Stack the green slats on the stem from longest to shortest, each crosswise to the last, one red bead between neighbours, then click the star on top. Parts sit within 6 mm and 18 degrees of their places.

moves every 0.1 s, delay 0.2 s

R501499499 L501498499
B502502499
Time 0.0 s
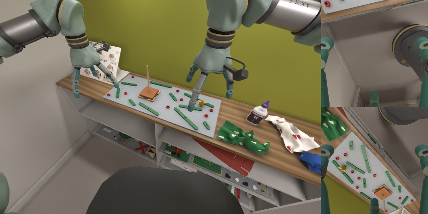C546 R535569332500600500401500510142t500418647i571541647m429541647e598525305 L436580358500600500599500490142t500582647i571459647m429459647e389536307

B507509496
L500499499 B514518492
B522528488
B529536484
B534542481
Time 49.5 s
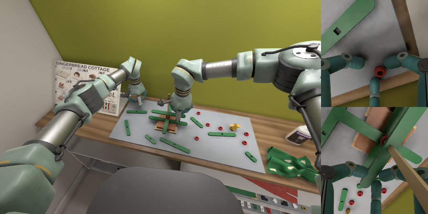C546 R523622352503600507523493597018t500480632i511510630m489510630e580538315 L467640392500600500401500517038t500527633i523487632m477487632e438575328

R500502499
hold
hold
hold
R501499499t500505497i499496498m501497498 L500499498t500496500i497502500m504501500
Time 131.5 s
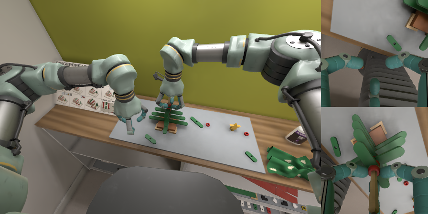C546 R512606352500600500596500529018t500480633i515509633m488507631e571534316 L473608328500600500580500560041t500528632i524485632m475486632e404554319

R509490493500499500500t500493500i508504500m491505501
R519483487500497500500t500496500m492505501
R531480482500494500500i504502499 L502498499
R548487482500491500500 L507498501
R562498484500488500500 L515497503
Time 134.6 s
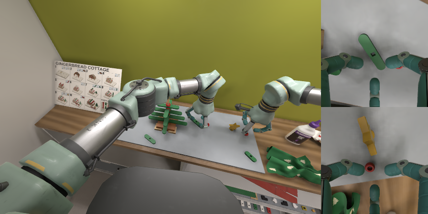C546 R605632340500600500581500558038t500473633i523513632m477514632e630547279 L548633352500600500580500560040t500528632i524485632m476486632e484567322

R498498499 L498498499
R497498500 L497498499e500505498
hold
hold
hold
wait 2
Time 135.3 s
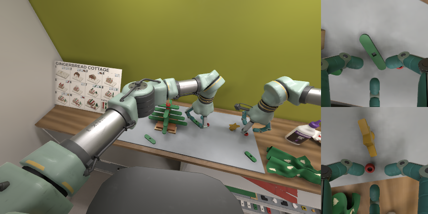C546 R604632340500600500581500558038t500473633i523513632m477514632e630547280 L548633352500600500580500560040t500528632i524485632m476486632e484568322

L499506498
L499513498
L499519498
L498519498
L498515498
L498510499
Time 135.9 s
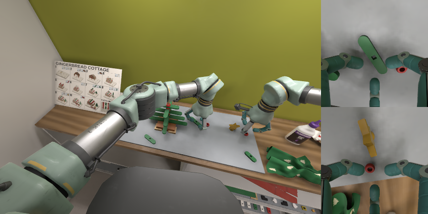C546 R604633340500600500581500558038t500473633i523513632m477514632e630547280 L548637352500600500580500560040t500528632i524485632m476486632e484570321

L499505499
hold
Li500501501
Lm500500501
hold
hold
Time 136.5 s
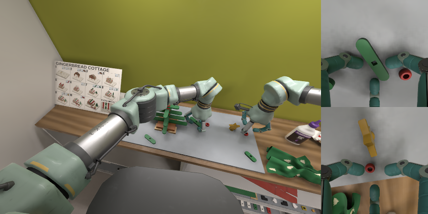C546 R604632340500600500581500558038t500473633i523513632m477514632e630547280 L548641352500600500580500560040t500528632i524485632m476486632e485573321

L499500499t500492500i493505500m507504500
L498500500t500488500i490506500m510506500
Lt500498500i497502500m503502500
R499498499 Lt500500499i498501498m502501498
Lt500499497i496503496m504503496
Lt500496497i495503496m506503496
Lt500497499
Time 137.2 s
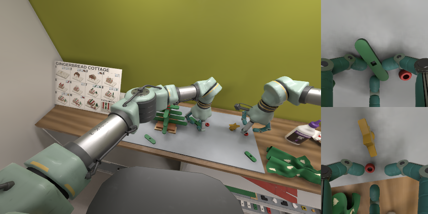C546 R604633340500600500581500558038t500473633i523513632m477514632e630547280 L547641352500600500580500560028t500522632i518489632m481489632e485573321

Lt500495499i496503499m504503499
L499495498500501500500
L500490497500502500500i497504499
L500480497499507500500t500494498i496504498m503504498
L500470498499512501500i496505498m504505498
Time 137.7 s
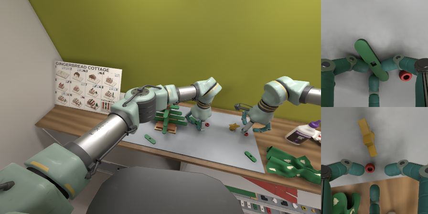C546 R604632340500600500581500558038t500473633i523513632m477514632e630547280 L547641352500600500580500560022t500521631i515490631m485490631e485573321

L499457499499518501500
L498446499499522501500
L494436499499525501500
L488431498499527502500i497504497m503504497
L476432498499527502500
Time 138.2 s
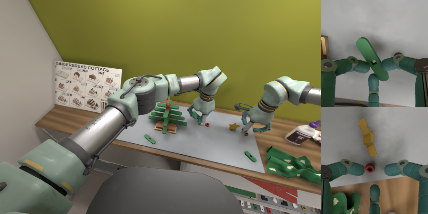C546 R604632340500600500581500558038t500473633i523513632m477514632e630547280 L548627352499600499590502543020t500521632i513490631m486490631e484565322

L464435498500527502500
L454440498500527502500i499504499
L448444498500527502500e452461510
L444447497499527503500
L442450496499525502500
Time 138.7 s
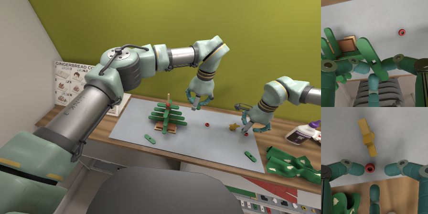C546 R604632340500600500581500558038t500473633i523513632m477514632e630547280 L537603352496600500600504508019t500521632i512490630m487490631e475546326

L440452496500521502500
L439455496500515501500
L442465497500509501500
L449478497
L465494498
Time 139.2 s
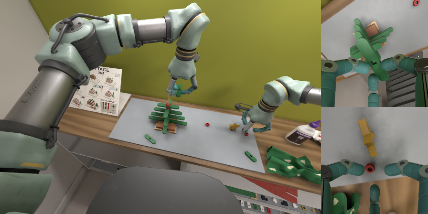C546 R604632340500600500581500558038t500473633i523513632m477514632e630547280 L515584351494600502598506479019t500521632i512490630m487490631e454531328

L480505498
L492507498
hold
hold
hold
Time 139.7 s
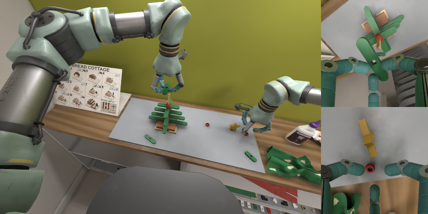C546 R605632340500600500581500558038t500473633i523513632m477514632e631547279 L504582351493600502597507477019t500521632i512490630m487490631e441528327

hold
L503504499503500500500
L506509499506500501500
L508513499507500501500
L507514499507500501500
L504513499
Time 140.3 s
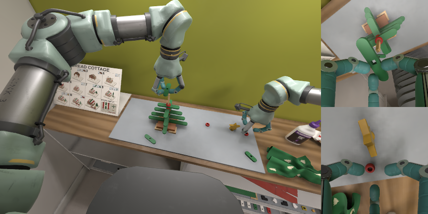C546 R605632340500600500581500558038t500473633i523513632m477514632e631547279 L505584351493600505597508477019t500521632i512490630m487490631e442529327

L501511499503500500500e502512503
L499509499
L499508499
hold
hold
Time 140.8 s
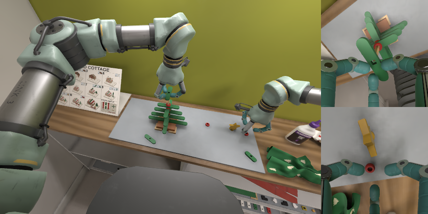C546 R604632340500600500581500558038t500473633i523513632m477514632e631547280 L507589351492599510597510478019t500521632i512490630m487490631e443532328

hold
hold
R499506499 L499504499
R499513499 L499511499
R499518499 L499523499
R499517499 L499531499
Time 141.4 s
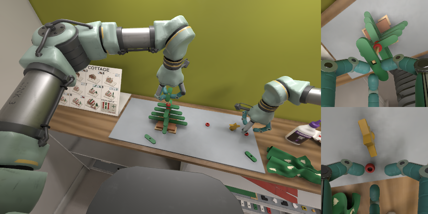C546 R604632340500600500581500558038t500473633i523513632m477514632e631547280 L507591351492599510597510478019t500521632i512490631m487490631e443533328

R499513499 L499531499
R498509499500500500500 L498525498
L498515499
hold
L499502499
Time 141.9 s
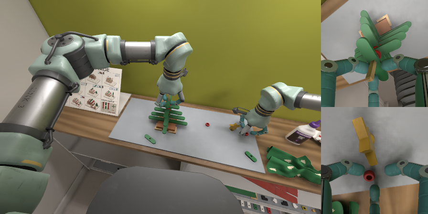C546 R604639340500600500581500558038t500473633i523513632m477514632e630551281 L507601351492599510597510478019t500521632i512490631m487490631e442540330

hold
hold
hold
hold
R500499499t500505499i497498500m503498500 L499500499t500496497i499503498m502503498
R500500499t500512499i490494500m510494500 Lt500499499i500501499m501501499
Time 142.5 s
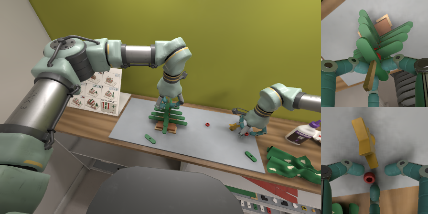C546 R604640340500600500581500558038t500473633i523513632m477514632e630551281 L507603351492599510597510478019t500521632i512490631m487490630e442541330

Rt500505500i495497500m505497500 Lt500501500i501500500m499500500
R499500499t500500499i498499498m502499498 L499499498t500502500i502499500m498499500
Rt500500499i499499498m501499498 L498495495500499500500t500504500i503498500m496498500
L497490491500497499500t500505500i504498500m495498500
Ri498499500 L495481482499490499500t500506500i510496501m491496501
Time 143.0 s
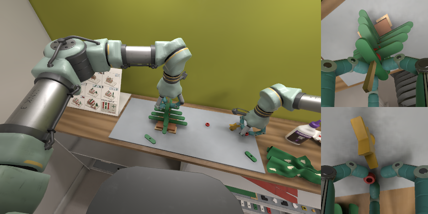C546 R604640340500600500581500558024t500480632i517510632m483510631e630551281 L507603351492599510597510478022t500522632i513490630m486489630e442541330

Rm501499500 L491476474499482498500i509497502m492497502
L480481466498472498500i507498502m494498502
R499497499t500501500m502499500 L469491462497466497500i504499501e468510498
R499493499 L457504464497461497500m498500501e456524497
R499487499t500502500 L450514468497460496500
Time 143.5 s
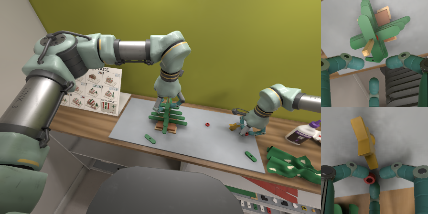C546 R604640340500600500581500558022t500481632i515509631m483510631e630551281 L503597343492599507600508498040t500529632i523486632m477486632e439539329

R499477499500498500500i499500500m502498499 L445521475498459496500
R498466499500495500500 L443523480498459496500
R492456500500493500500i499499500 L446522485499460496500
R482448502500491500500t500502499 L450519487499462496500
R464448505500490500500 L461512489500469497500
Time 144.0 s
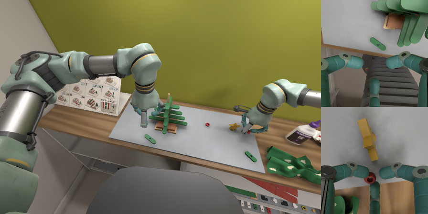C546 R604633340500600500580500560021t500481632i515509631m484510632e630549280 L485603332496600501587503549042t500529632i525486632m475486633e419550326

R447451508500490500500 L472507491500477498500
R435457510500491500500 L484502493500486499500
R429461511500492499500
R426464511
R425465511500497500500
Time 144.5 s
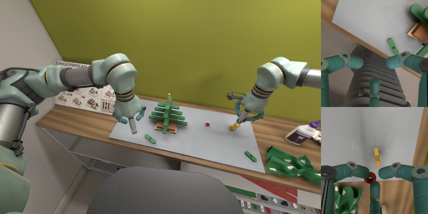C546 R588615343500600500572500570020t500481632i514508631m484510632e627539284 L472608328500600500565500576042t500529632i525486632m475486633e404558320

R424465511e452477537
R424465511
R424465511
R425466511
R425465511
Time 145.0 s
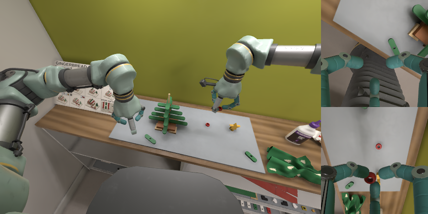C546 R560602348500600500569500572020t500481632i514508631m484510632e610530297 L472608328500600500564500577042t500529632i525486632m475486633e403558319

R425465511
R424466511
R425467511
R430470510
R438474509
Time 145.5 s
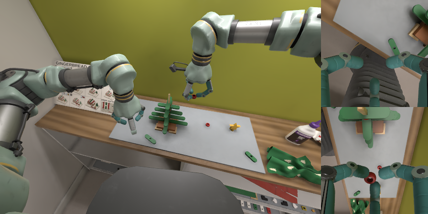C546 R531589352500600500569500572020t500481632i514508631m484510632e588522308 L472608328500600500564500577042t500529632i525486632m475486633e403558319

R454485506
R471495503
hold
hold
R499500499
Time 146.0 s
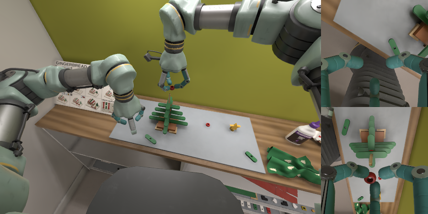C546 R511582355500600500569500572020t500481632i514508631m484510632e567518312 L472608328500600500564500577042t500529632i525486632m475486633e404558319

hold
hold
hold
hold
hold
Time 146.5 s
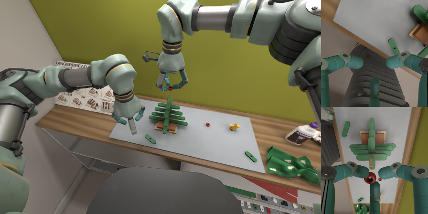C546 R509583356500600500569500572020t500481632i514508631m484510632e566519312 L472608328500600500564500577042t500529632i525486632m475486633e404558319

R503499499 L502499499
R504500498 L503499499
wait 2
Rm502496499
L501498499
hold
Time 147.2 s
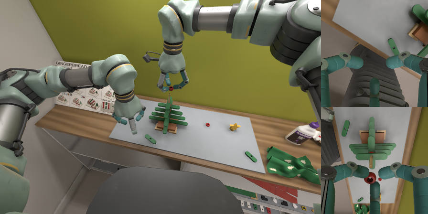C546 R510583355500600500569500572020t500481632i514508631m484510632e566519312 L473608328500600500564500577042t500529632i525486632m475486633e404558320

hold
R500503499
R499507499
R498512499 L501499499
R498513499
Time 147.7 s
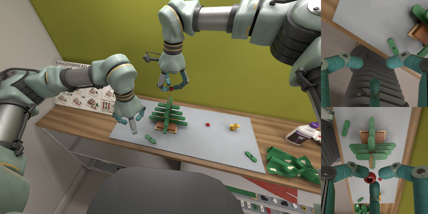C546 R510583355500600500569500572020t500481633i514508631m483510633e566519312 L473608328500600500564500577042t500529632i525486632m475486633e404558320

R499512499
R500510499
R500508498
R501507498
R501505499
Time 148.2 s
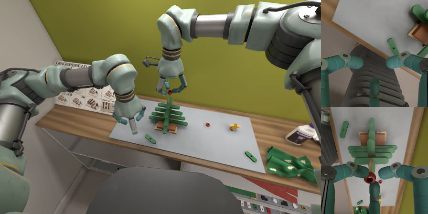C546 R509588356500600500569500572020t500481633i514508631m483510633e566522314 L473608328500600500564500577042t500529632i525486632m475486633e404558320

hold
R501500499
hold
hold
R501503499m503498497
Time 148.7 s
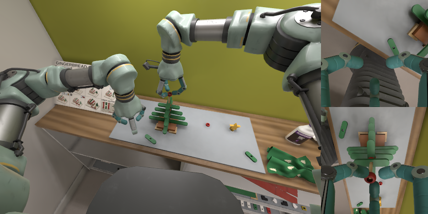C546 R509590356500600500569500572020t500481633i514508631m483510633e566523314 L473608328500600500564500577042t500529632i525486632m475486633e404558320

R501509499
R501519499
R501526498
R501527498
R501522498
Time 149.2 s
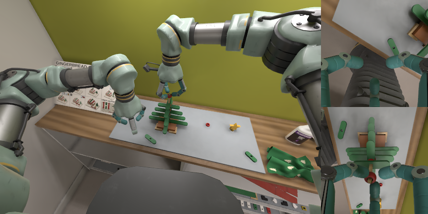C546 R509594356500600500569500572020t500481633i514508631m484510632e566525315 L473608328500600500564500577042t500529632i525486632m475486633e404558320

R501513499
R501506499
hold
hold
hold
